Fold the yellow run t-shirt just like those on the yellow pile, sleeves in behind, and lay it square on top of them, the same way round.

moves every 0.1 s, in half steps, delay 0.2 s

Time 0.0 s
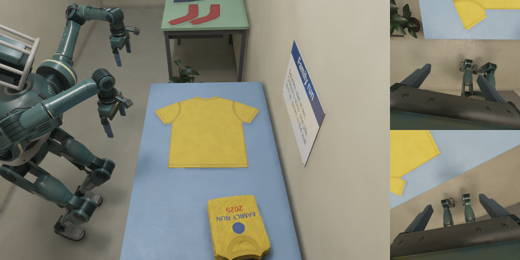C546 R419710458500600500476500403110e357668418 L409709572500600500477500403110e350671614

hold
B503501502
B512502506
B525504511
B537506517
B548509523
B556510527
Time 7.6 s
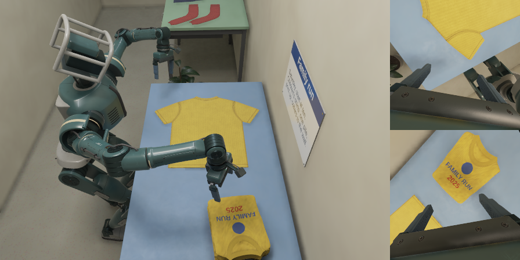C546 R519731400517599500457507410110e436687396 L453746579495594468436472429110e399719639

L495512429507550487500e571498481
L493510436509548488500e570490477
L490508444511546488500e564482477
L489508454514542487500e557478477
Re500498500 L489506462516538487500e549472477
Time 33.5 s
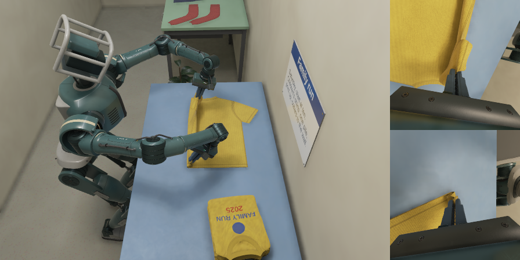C546 R488773462446584501416446501005e458705421 L495753549472596500404472502003e454704600

R488496499500500492500 L465488501499500487500
R488496499500500492500 L465490499501500490500
R490496499500500494500 L467492500500500492500
R492498500500500494500 L473496501500500492500
R492500500 L477498502500500492500
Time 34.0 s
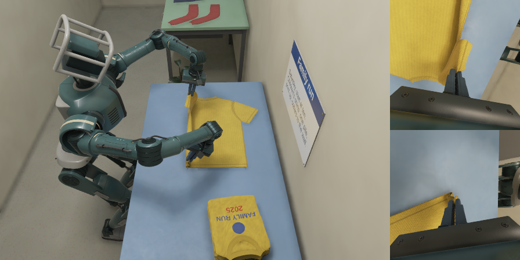C546 R485772462453588501412453501005e455701416 L486750549482598500402482502003e448703608

R492500500501500496500 L479500501500500494500
R492502500501500496500 L482504499500500494500
R492502500499500496500 L484508500500500494500
R494502500499500496500 L487512501
R496504499 L489514501500500498500
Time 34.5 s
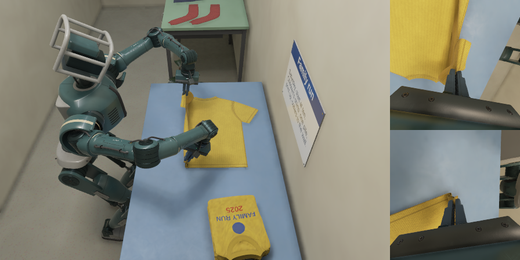C546 R483772462456590501410456501005e453700414 L481750549489599500401489502003e445703612

R496504499 L492516500500500498500
hold
L498504500500500498500
R500502500
hold
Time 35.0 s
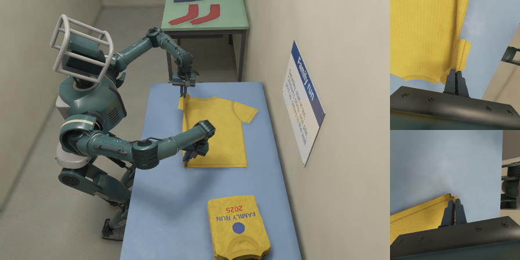C546 R482772462458591501409458501005e453700413 L478753550491600500400491502003e444704613

hold
hold
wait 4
R502500500500500502500 L510508501499498504500
R506500501499500504500 L519514499500498508500
R508500502500500506500 L523520500501500511500e518500480
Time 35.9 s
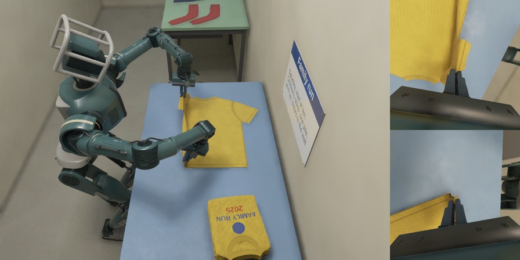C546 R482772462457590501410457501005e453700413 L479754550490600500400490502003e444704613

R506500501500500506500 L523520498499500510500
R506500500500500506500 L523520500499500510500
R506502500500500506500 L525522500499500510500
R506502500500500506500 L525524500501500513500
R506502501500500506500 L527524499501500513500
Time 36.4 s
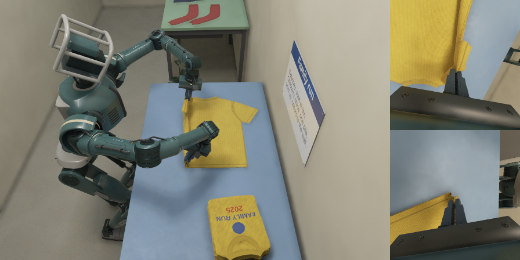C546 R484773462452588501412452501005e455702416 L485759549480598500402480501003e449706608

R508502500500500506500 L527526499501500513500
R508504500500500506500 L529526499499500512500
R506504500499500506500 L529526499499500512500
R506504501499500506500 L527526499501500513500
R508504500500500506500 L527524501501500513500
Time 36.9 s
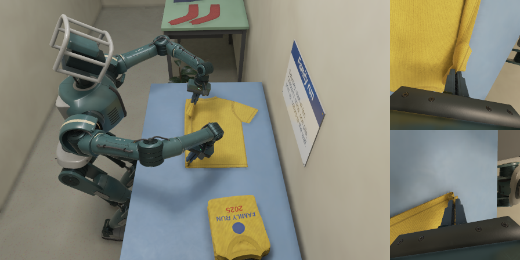C546 R485773462448585501415448501005e457704418 L492765549470595500405470501003e453710602

R508504500500500506500 L525522500499500510500
R508504500500500506500 L525522500499500510500
R506504500500500506500 L525522500501500513500
R508506500500500506500 L525520500501500513500
R506506500500500506500 L521518499500500508500
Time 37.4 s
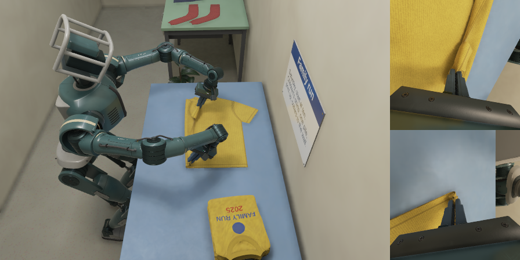C546 R487775462442582501418442501005e459708423 L499771549459591500409459501003e459715591

R506504500500500506500 L521516499500500506500
R506504500 L519514499500500506500
R506504501499500504500 L519512499500500506500
R504506501499500506500 L516512500501500504500
R504506499 L516508500501500504500
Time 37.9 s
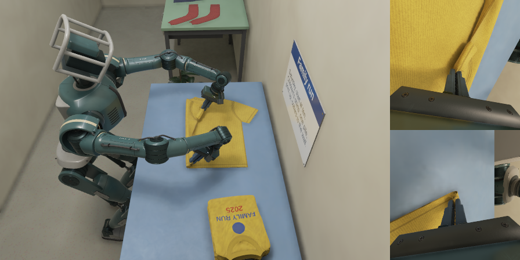C546 R489776462439579501421439501005e460710426 L504775549452588500412452501003e463719580

R504504499501500504500 L513508499
L508504500500500502500
hold
R500500500 L500500500
hold
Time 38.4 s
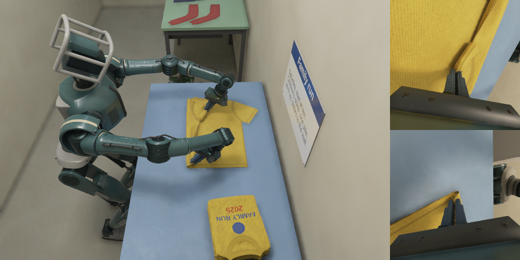C546 R490777462436577501423436501005e461713429 L507777549450587500413450501003e464721573

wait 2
R504500499 L504500501
R506500500500498502500 L508500500500502502500
R508502500 L509500498
R508502502500500500505 L508500500502500500510
R506498500 L506500501502500500507
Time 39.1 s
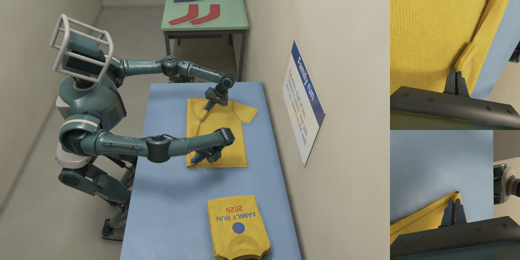C546 R491777462435576501424435501005e462713431 L508777549450586500414450502003e464721569

R504496499500500500510 L504498499500500500512
hold
R502498500 L504498501500500498508
R504498501499500498500 L504498501500500498500
R506498501500500494500 L506496500501500496500
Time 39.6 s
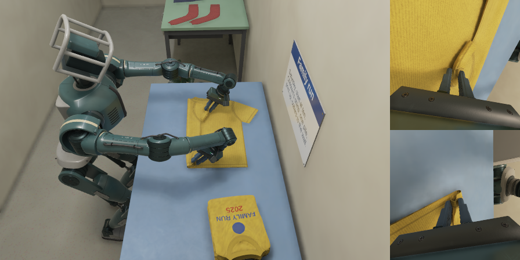C546 R492776462435576501424435501018e462714432 L509777549450586501414450501021e465721566

R508496500501500490500 L508494500500500494500
R513492499501500488503 L513492499500500492500
R516490500500500484500 L516490500499500487500
R518486501499500479508 L519488499500500484505
R519480499499500473500e488458474 L520482501499500479500
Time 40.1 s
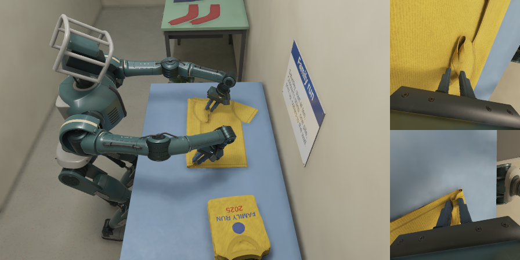C546 R494775462441581501419441501021e461711430 L512775549454589501411454501020e464720568

R521476499499500471504e484454473 L521476499500500477507
R521472499500500469500 L520470501500500477500e492464539
R521466499500500469504 L521464499500500475504e490462539
R519458499500500467500 L521458499498500475500
R518454501500500467506 L519454499498500475506
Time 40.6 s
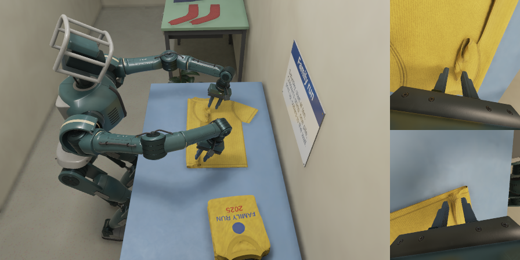C546 R499769462463593500407463501034e457699423 L517769549472596501404472502033e463712578

R516452500500500469500 L518452501500500477500
R515454500499500471500 L515452500500500477500
R513460499499500473500 L512460501499498479500
R508470500500500475500 L508468502501498482500
R504484499 L504484501501500490500
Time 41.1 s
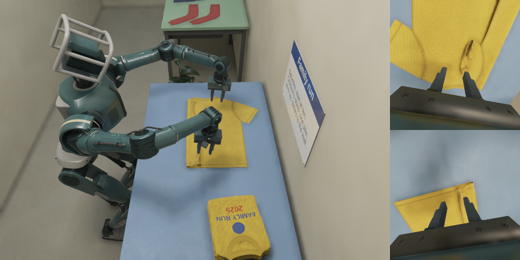C546 R504757462491600500400491501040e451689415 L522757549493600500400493502040e460705587

R502494499 L502494499
R502500500500500500500
hold
hold
hold
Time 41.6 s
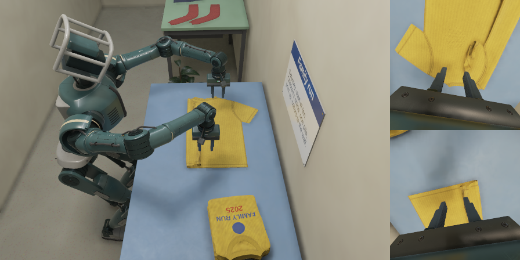C546 R505754462500600500400500501040e449688414 L523754549500600500400500502040e459704588

hold
R502500500 L492506500500488500500
R504502499 L484512498500474500497
R504502499 L482514499500468500500e491496518
R506502500 L482514499500468500500
R506502500 L480514499500468500500
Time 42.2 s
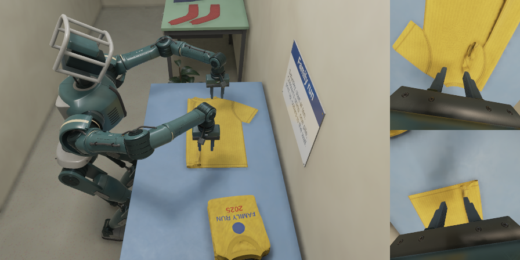C546 R505755462500600500400500501040e449688414 L520756549500600500401500490037e458704591

R506502500 L480516499500466500500
R508502500 L480516497500466500500
R508502500 L482516499500464500496
R508502500 L480518499500464502500
R508502500 L480520499500464502500
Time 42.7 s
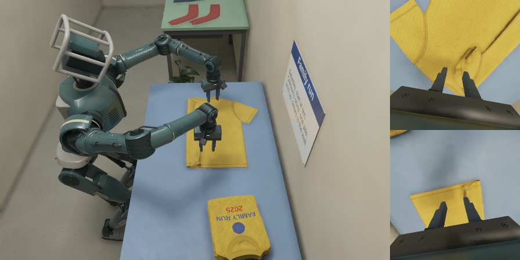C546 R507755462500600500400500501040e450689415 L515760548500600500408500461035e456704595

R510502501 L478520498500462500500e492498515
R510504501 L478522498500460500500
R508504500 L477522500500460500500
R511504499 L477522500500460500496
R511502499 L478522498500460500500
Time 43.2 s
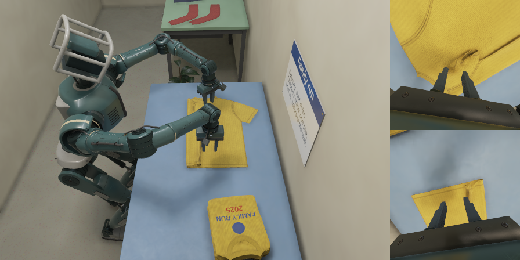C546 R510756462499600500400500501040e451690417 L510765548500600500427500432033e454705599

R510502501500500500497 L480522499500460500495
R512504501 L482520499500462500500
R512504501 L484518500500466500500
R513504499 L486516498500468502500e497500505
R513504499 L488516499500468502500e497496503
